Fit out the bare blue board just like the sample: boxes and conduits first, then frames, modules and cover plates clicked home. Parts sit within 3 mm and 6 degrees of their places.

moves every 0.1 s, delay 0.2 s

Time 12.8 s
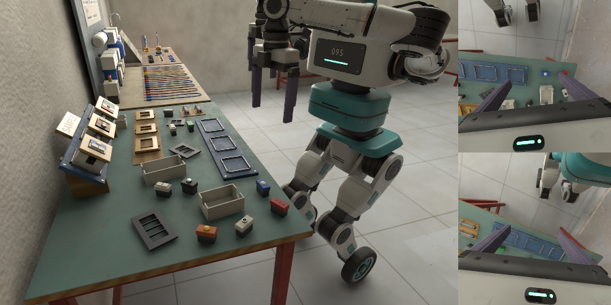C529 R530563522500600500552500414128e539487596 L528570434500600500552500415128e597515405

hold
B500500496
B500500487
B500500475
R500500501 L499500501 B500500462
B500500450
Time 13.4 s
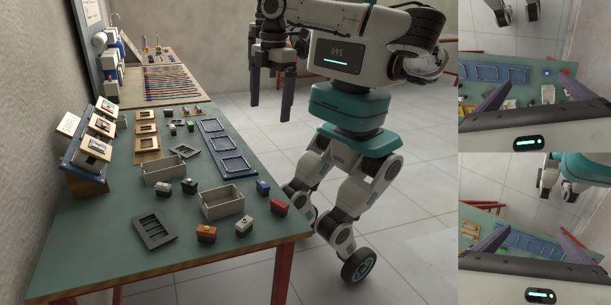C529 R530563524500600500550500413128e540487597 L526570436500600500550500413128e595515406

R500500501 B500500441
R500500501 L500500501 B500500434
B500500428
B500500425
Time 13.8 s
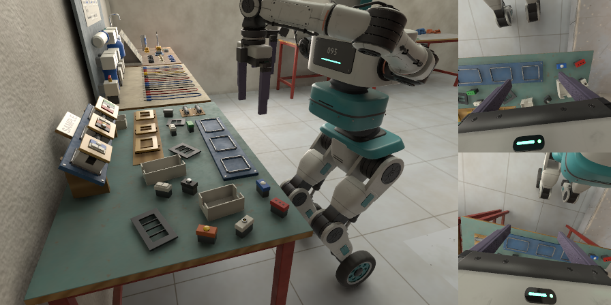C529 R532563539500600500535500406128e552487609 L514570453500600500535500406128e579515411

B500500424
B500500426
B500500430
B500500436
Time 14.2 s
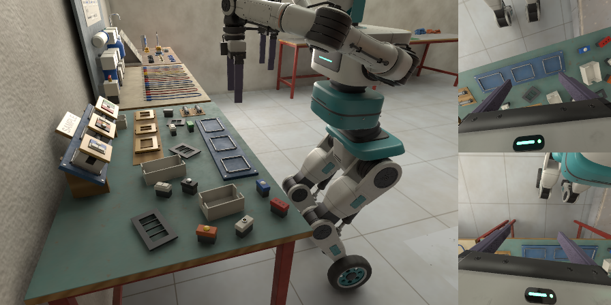C529 R539563559500600500513500401128e574487622 L502570480500600500513500401128e556515424

B500500443
B500500453
B500500464
L500500499 B500500477
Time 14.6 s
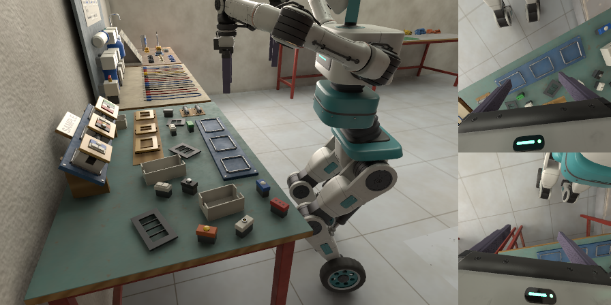C529 R549563574500600499494499400128e596487630 L497570503500600500494500400128e539515439

B500500489
R499500499 L500500498 B505500498
B516500501
B530500501
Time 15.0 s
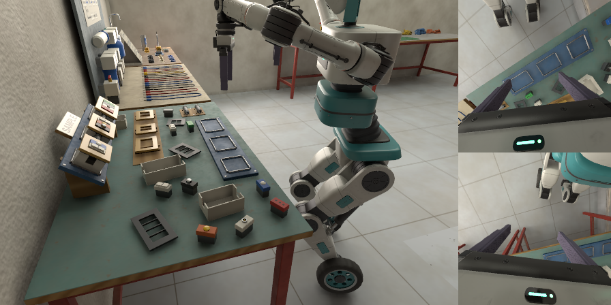C529 R552563578500600500488500401128e605487632 L496570510500600500488500401128e533515446

B543500501
B552500501
B558500501
B562500500
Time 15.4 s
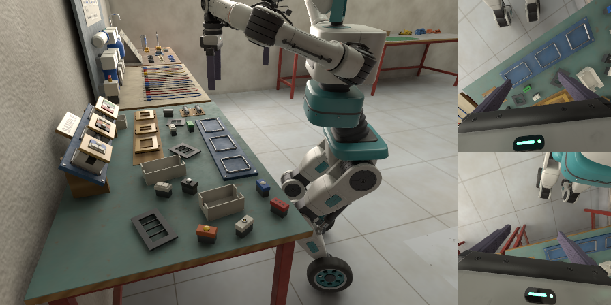C529 R537563580500600500489500401128e593487633 L482570511500600500489500401128e521515446

B562500500
B558500501
B551500501
L501499500 B542500501
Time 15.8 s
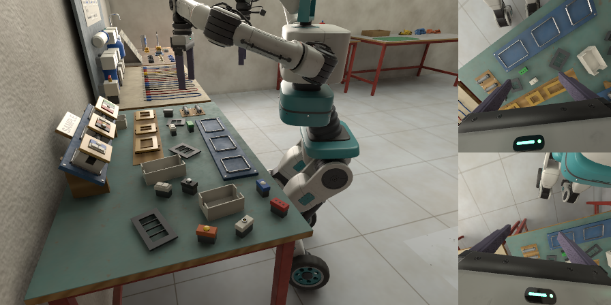C529 R510563583500600500489500401128e566487636 L455570514500600500489500401128e495515449

B531500501
B518500500
B505500501
B499500508
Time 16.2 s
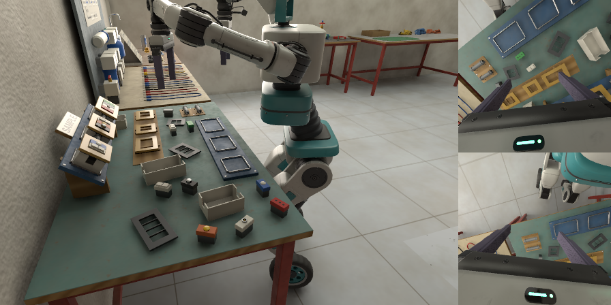C529 R493563584500600500489500401128e547487638 L438570516500600500489500401128e476515451

B498500518
B500500529
R499500499 L499501499 B501500539
L500500499 B501500549
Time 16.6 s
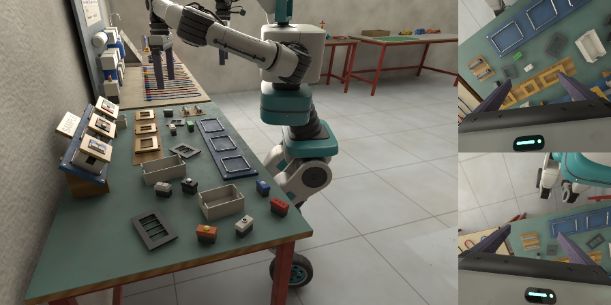C529 R492563583500600500491500400128e543487637 L439570513500600500491500400128e477515449

R500500499 L500500499 B500500557
L500500499 B500500564
B500500569
B500500574
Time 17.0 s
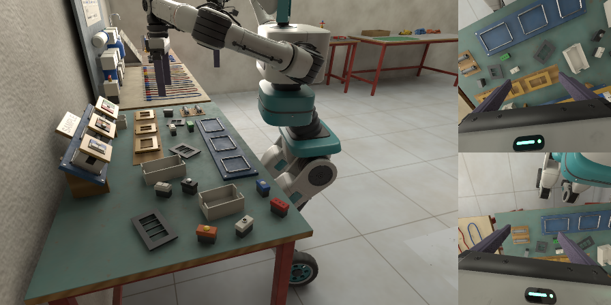C529 R483563569500600500508500400128e527487633 L442570491500600500508500400128e489515437

B500500577
R500500499 B500500578
B500500578
R500500500 L501500500 B500500577
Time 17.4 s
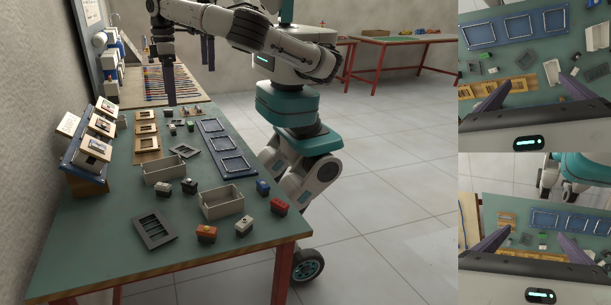C529 R476563552500600500528500404128e504487622 L451570468500600500528500404128e510515422

B500500574
B500500569
B500500563
B500500556
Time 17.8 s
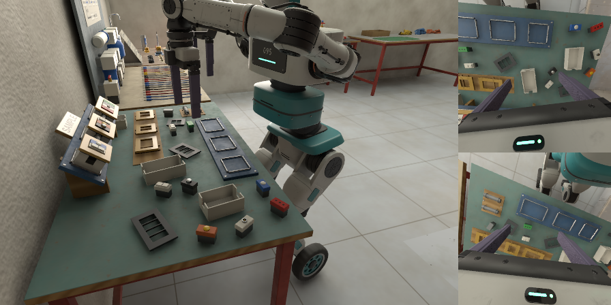C529 R472563530500600500549500413128e483487604 L468570443500600500549500413128e536515412

L499500500 B500500548
B500500539
R500500501 B500500529
L500500501 B500500518
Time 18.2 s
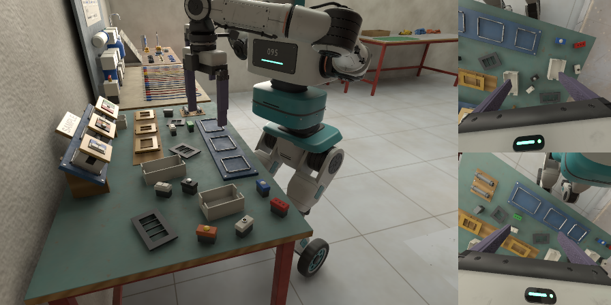C529 R473563513500600500565500424128e470487589 L485570426500600500565500424128e556515409

B500500508
R499500501 L499500501
hold
hold
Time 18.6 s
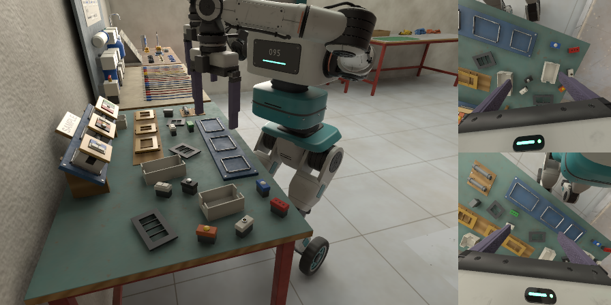C529 R473563509500600500568500427128e466487583 L490570422500600500568500427128e563515409

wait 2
R499500500500501500500
R496499501500504500500
R492497502499507501500
R487495504498511502500
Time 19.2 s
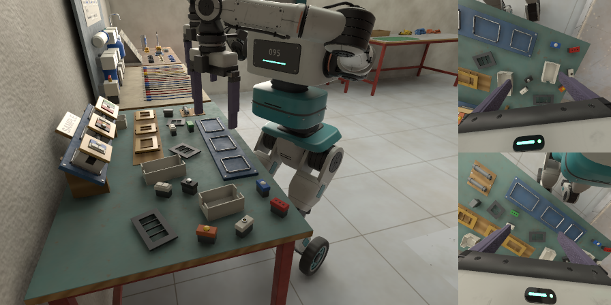C529 R473563509500600500568500427128e466487584 L490570423500600500568500427128e562515409

R483494505497516502500
R479493507497520502500
R475491509496523503500
R471490512495527503500
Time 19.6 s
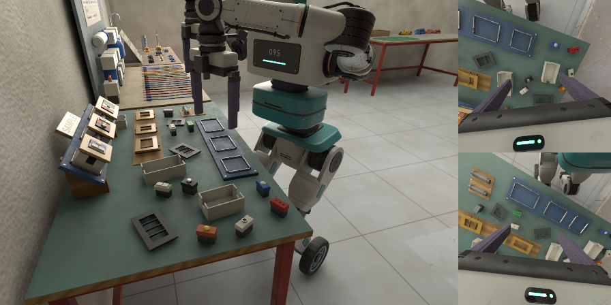C529 R469561510498600498558499418128e467488587 L490570423500600500568500427128e562515409

R469490515495531502500
R467490519494534501500e510507522
R466491522493536501500
R465492525492539500500
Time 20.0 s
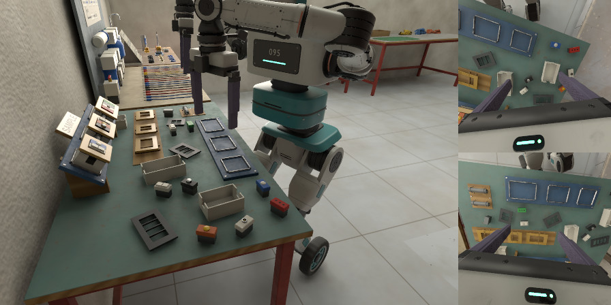C529 R456557516493599492517493402128e470491596 L490570423500600500568500427128e563515409

R465494528491541498500
R465497531491543497500
R467500534491544496500
R469504534491545494500e505523523
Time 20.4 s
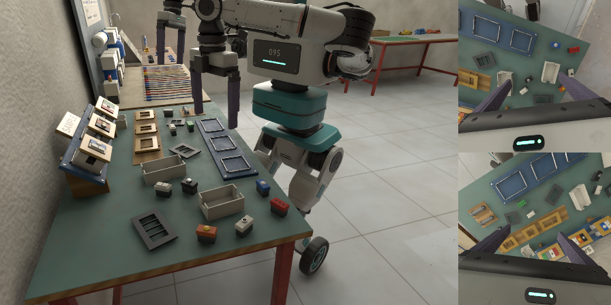C529 R440554526488598485460481410128e473497607 L490570423500600500568500427128e563515409

R471509534490546493500e501527520
R472514534491546491500e501527518
R475517532491546489500e499528515
R478521528492545488500e497529512
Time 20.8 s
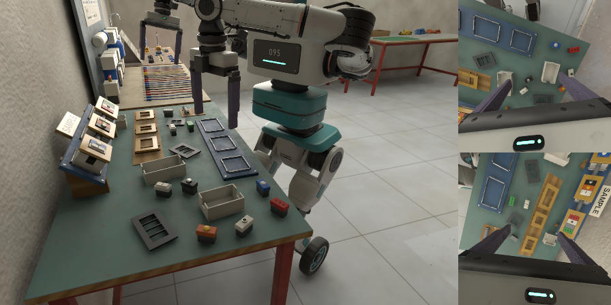C529 R427555541485597480411478459128e475507617 L490570423500600500568500427128e563515409

R481526525493544488500e496530510
R483529521494542487500e494529507
R485530516495541487500e491528503
R487531511497539486500e489528500
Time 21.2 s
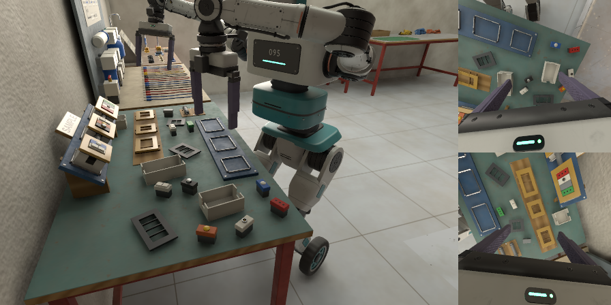C529 R417565553488596476404494527128e474520622 L490570423500600500568500427128e563515409

R488531507498538487500e487524496
R490530504500536487500e486522494
R491528502501534488500e486520493
R491525500502532490500e486517492
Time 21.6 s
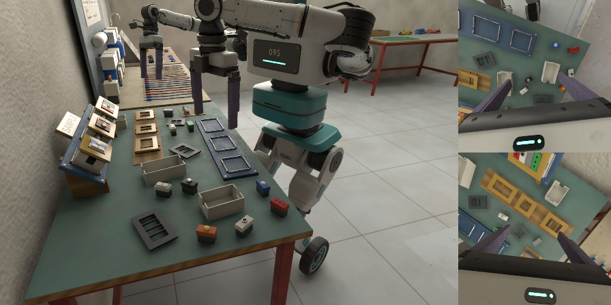C529 R410578559493597476437515576128e470532623 L490570423500600500568500427128e563515409

R492523498504530491500e486514491
R492520497505528492500e484510488
R492518497505527493500e486507488
R492515498506525495500e488506489
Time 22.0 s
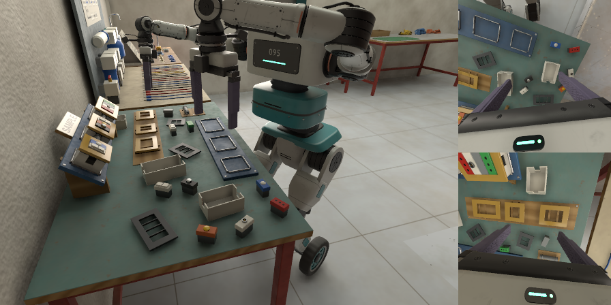C529 R407589559499598481484519597128e464540619 L490570423500600500568500427128e563515409

R493512498506522497500
R493509497506520498500
R493507498505519499500
R493505499505516499500e493498492 Le500500501
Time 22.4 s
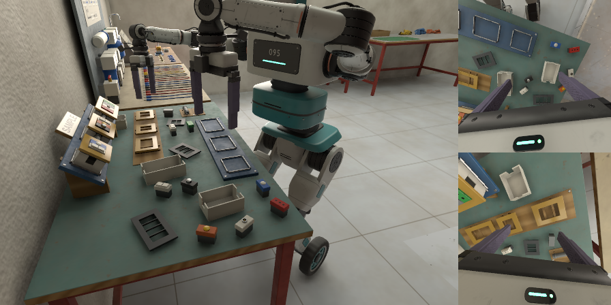C529 R403596558501599489522511597128e458542614 L490570423500600500568500427128e563515409

R494503500505514500500
R493501500505513501500
R495502500503510500500
R497502501502506500500
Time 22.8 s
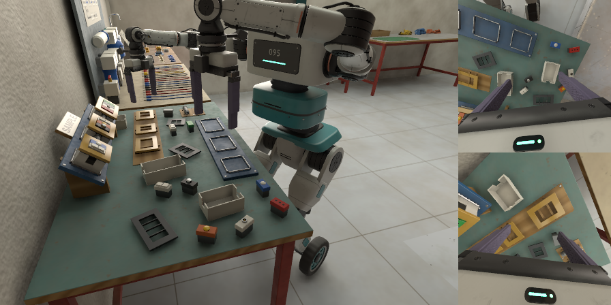C529 R400598557501600496546503589128e455543610 L490570423500600500568500427128e562515409

R498500501501504501500
hold
hold
R499501499500500500476 L501500499
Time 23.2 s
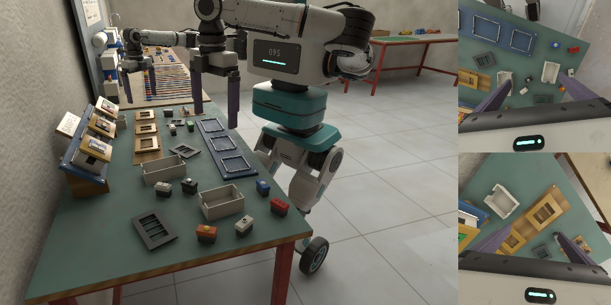C529 R399599557500600500555500583128e453542608 L490570423500600500568500427128e562515409

R494503496500504500500 L506501496500496500500
R486506491500510500500 L514503490500492500500
R473512483501518500500 L527505481500486500500
R463517477501525500500 L538507473500480500500
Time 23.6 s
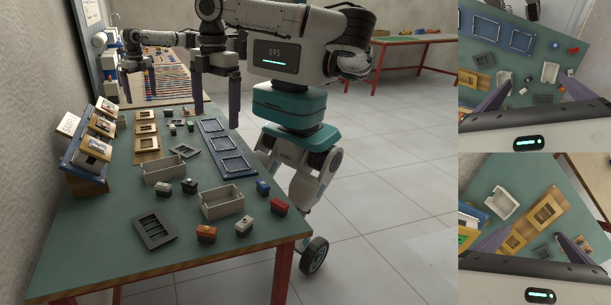C529 R398599557500600500558501582128e453543607 L491570422500600500570500429128e564515408

R460518476500528500500 L544508469500476500500
R461517477500527501500 L546508468500475500500
R467514481501522501500e485496458 L547508467501474499500e548506490
R474510485501517501500 L547509467501474499500
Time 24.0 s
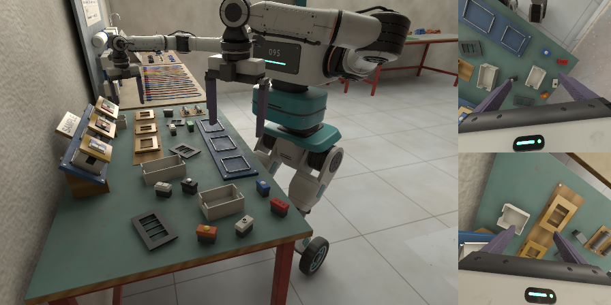C529 R384606548501600500582499558104e444544592 L506573411499600500587500451128e580518401

R482505490500512502500 L546509468500475499500
R490505494500507501500 L546509468500475499500
R495502498500503501500 L546508468500475499500
R498500499 L546508468500475500500
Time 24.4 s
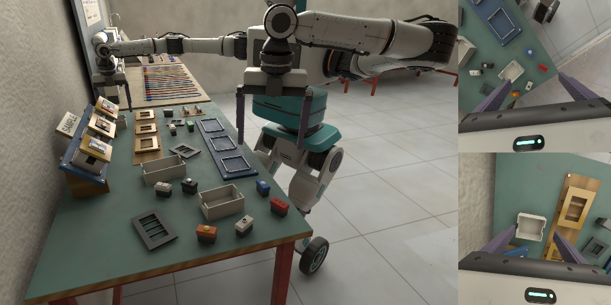C529 R373611541501600501594499534104e438543575 L526577397499600500599501488128e601522398

R499500500 L544508469500477500500e536510506
L539507472500479499500
L531506478499482499500
L525505483499486499500
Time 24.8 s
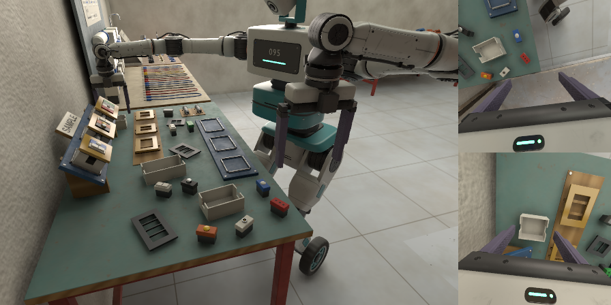C529 R371611540500600501595500531104e438544574 L546581383499600500597501525128e619527399

L517503488500491499500
L510502493500495500500
L504501497
L501500499
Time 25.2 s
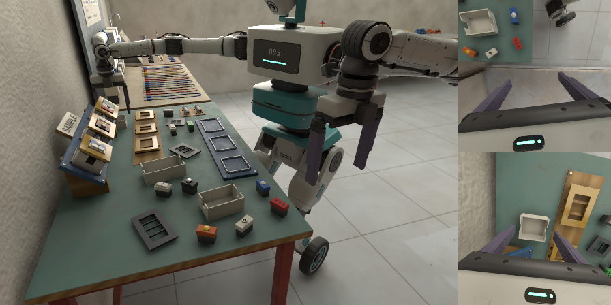C529 R371611540500600501595500531104e438544574 L557583375500600500589500546128e626531402

hold
hold
hold
R498498503
R496498507
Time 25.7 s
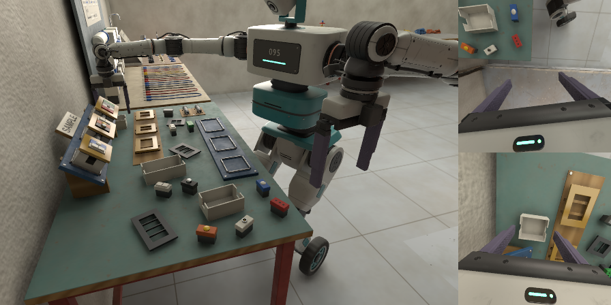C529 R371611540500600501595500531104e438544574 L558583375500600500588501547128e627531402

R494502511
R493508513
R495516509
R499521503
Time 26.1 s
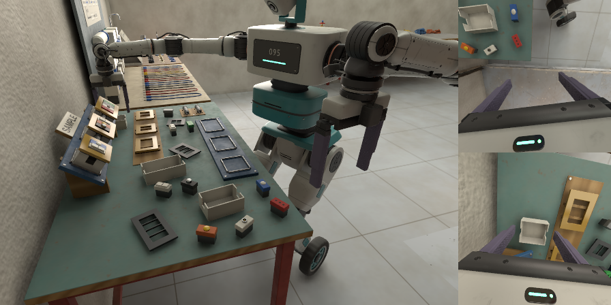C529 R369611543500600501595500531104e438544573 L558583375500600500588500547128e627531402

R500519500
R500515500
R500510500
R500506500
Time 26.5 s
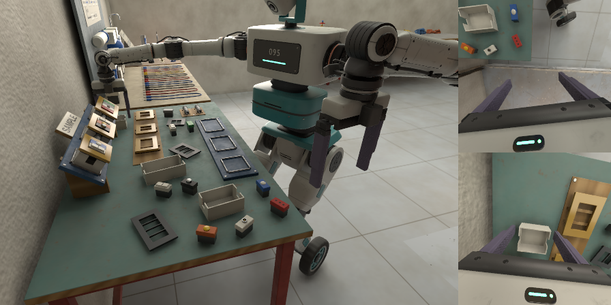C529 R368619546500600501595499531104e438547573 L558583375500600500588500547128e627531402

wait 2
R500500500
hold
R500500500499500500460
R500500500499500500460
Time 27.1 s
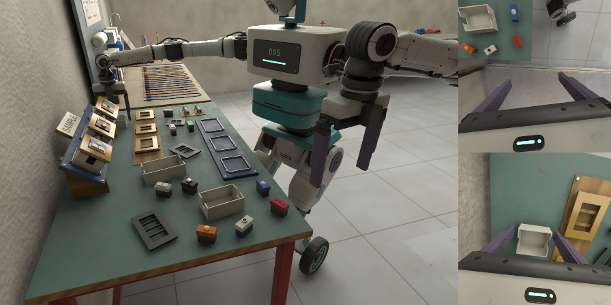C529 R368622545500600501595500531104e438548572 L558583375500600500588500547128e627531402

R500500500500500500460
hold
R500500500500500500460
R500500500500500500490
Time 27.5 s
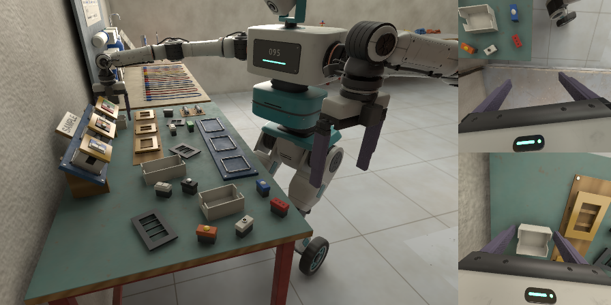C529 R368622546500600500595500531103e438548573 L558583375500600500588500547128e627531402

R500498500500500500490
R500491500500500500490
R500481500
R500464500
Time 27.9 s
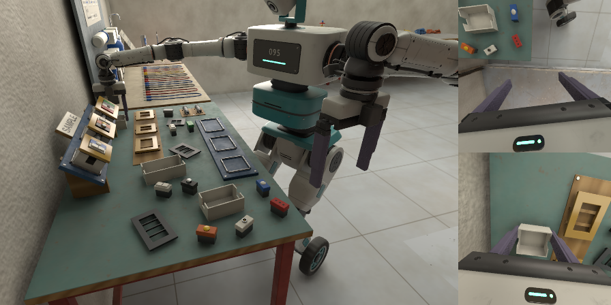C529 R368622545500600500595500531081e438548573 L558583375500600500588500547128e627531402

R500449500
R500441500
R502441501
R510445501501497500500
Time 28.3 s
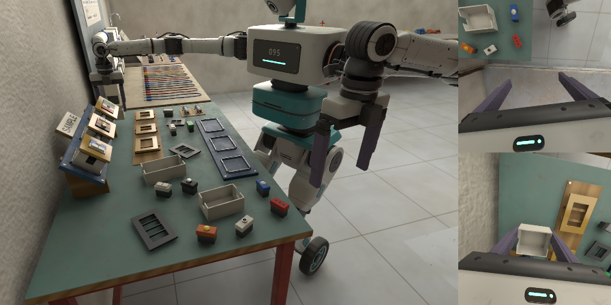C529 R368607545500600500595500531081e438542573 L558583375500600500588500547128e627531402

R520454501500495500500
R530475503500492500500
R538495504500490499500
R544505503500489499500
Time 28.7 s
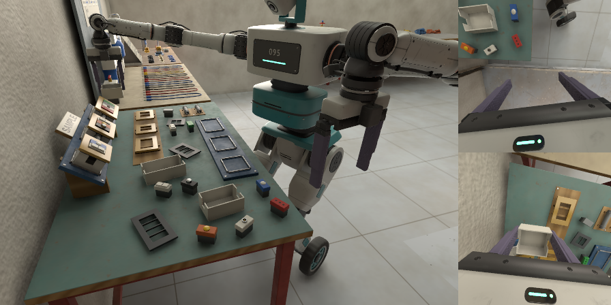C529 R372583546499600500594500535081e439533576 L558583375500600500588500547128e627531402

R552509499499486499500
R558512493499484498500
R558513483500483498500
R556513474500483498500
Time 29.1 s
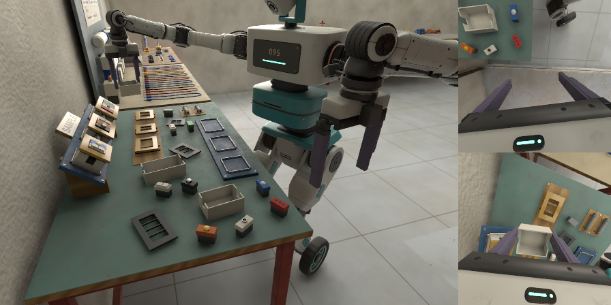C529 R391583547498600500586501551081e446537595 L558583375500600500588500547128e627531402

R553513467500483498500
R549512462500483498500e496498493
R546512458500483498500e491495485
R544511456499484499500
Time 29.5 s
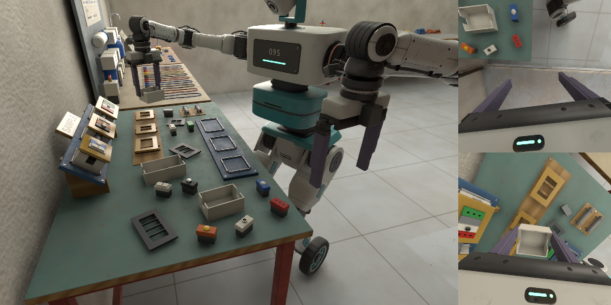C529 R415588537499600500571501571081e449540602 L558583375500600500588500547128e627531402

R543511455499484499500
R543512454499484499500
R542512454499484499500
R542511455500485499500e487495454
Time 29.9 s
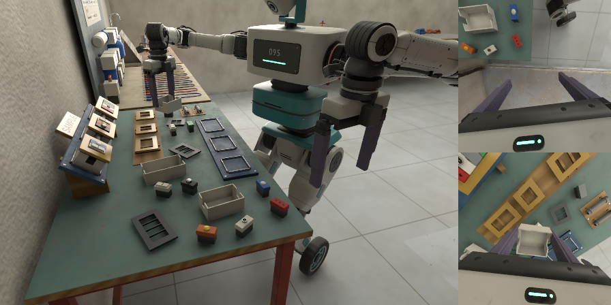C529 R434593519499600501551500586081e444538592 L558583375500600500588500547128e627531402

R542510454500485499500
R541510454499484499500
R541510455499484499500
R541511456499485500500
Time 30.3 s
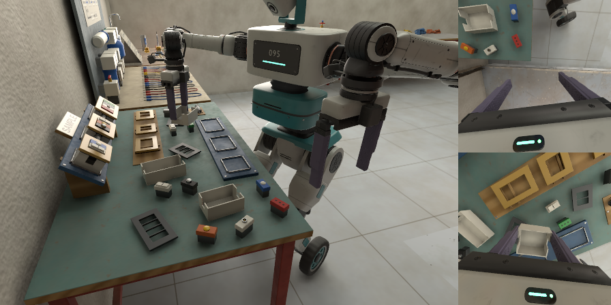C529 R453598499500600501530499595081e438536572 L558583375500600500588500547128e627532402

R541511456499485500500
R541511455499484500500
R541510455499484500500
R541510456499485499500
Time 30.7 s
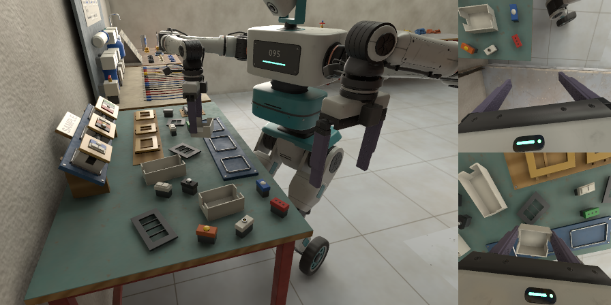C529 R471603480500600501507499600081e438537547 L558583375500600500588500547128e627532402

R538510459499486499500
R533511464499487500500
R526511471499490500500
R519511478499493500500
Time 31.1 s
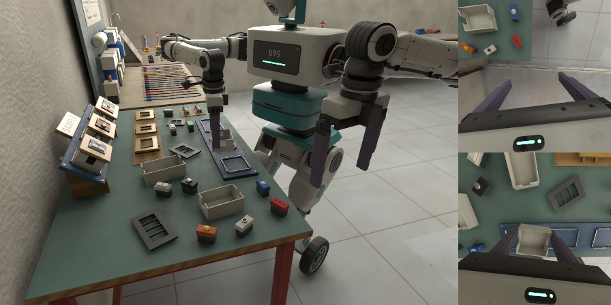C529 R489607461500600501483499599081e447539523 L558583375500600500588500547128e627532402

R511510487499496500500
R505508494500498500500
R502504498
hold
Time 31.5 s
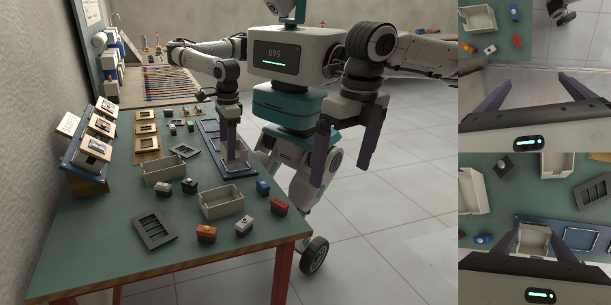C529 R498612451500600500472500596081e454542512 L558583375500600500588500547128e627532402

hold
R499500500
hold
hold
hold
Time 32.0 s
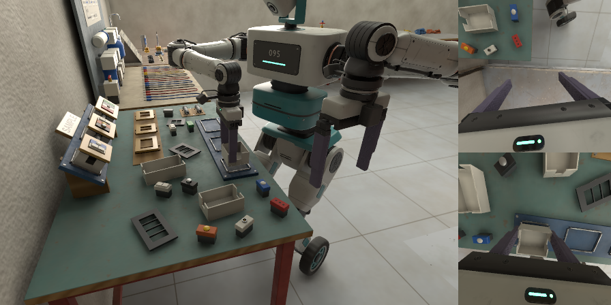C529 R498613451500600500471500596081e454543511 L558583375500600500588500547128e627532402

R501503500
R501506500499500499500
R501510500
R501512501
R501510500
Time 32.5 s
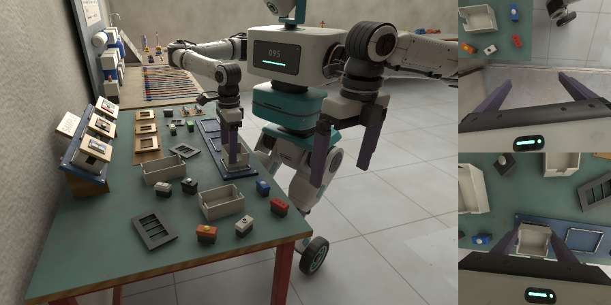C529 R498614451500600500471500596081e454543511 L558583375500600500588500547128e627532402

R500507500
hold
R500501500
R500501500500500500500
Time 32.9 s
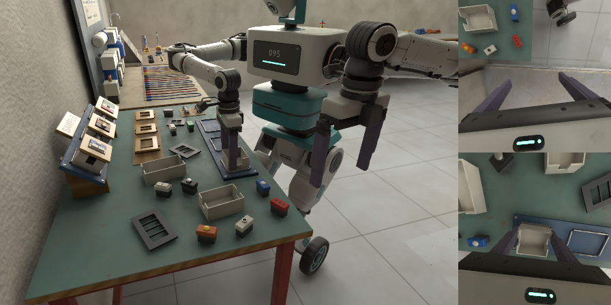C529 R499619451500600499471501596081e454546512 L558583375500600500588500547128e627532402

hold
R500501500500500500517
hold
R500500500
hold
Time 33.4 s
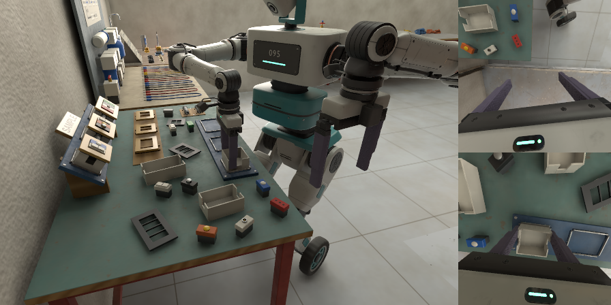C529 R499619451500600500471500596081e454546511 L558583375500600500588500547128e627532402

hold
hold
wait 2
R500498500
R500491500
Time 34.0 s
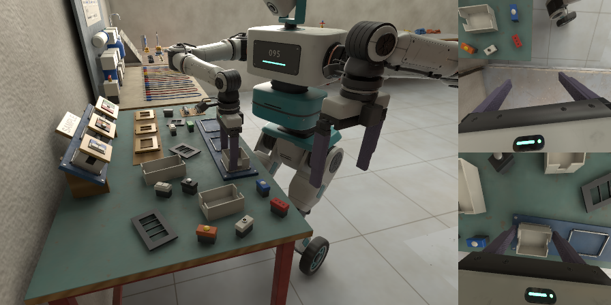C529 R499619451500600500471500596098e454546511 L558583375500600500588500547128e627532402

R497483499e499488501
R485476497500499500500
R470473495500497500500
R455484493500495500500
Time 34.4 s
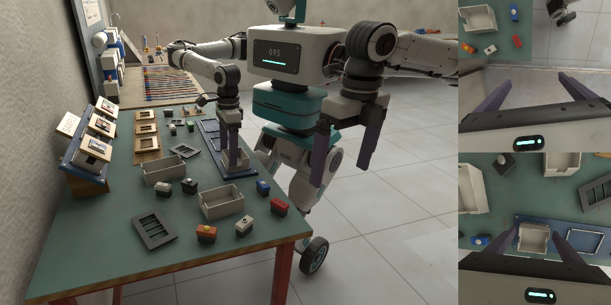C529 R497613450500600500471500596098e454543512 L558583375500600500588501547128e627531402

R445496491500494500500
R441503490500494500500
R441505490500494501500
R444506491500495501500
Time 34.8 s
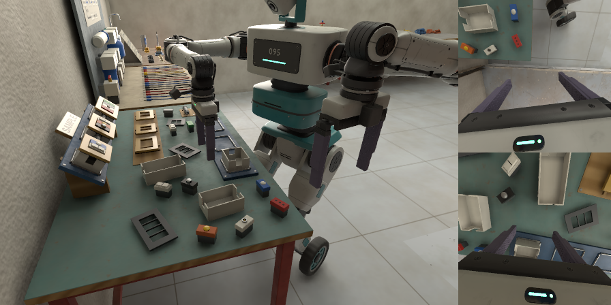C529 R477608447501600500464500593098e450540517 L558583375500600500588500547128e627531402

R450505492500495501500
R459504493500495501500
R468503494499496501500
R478502496
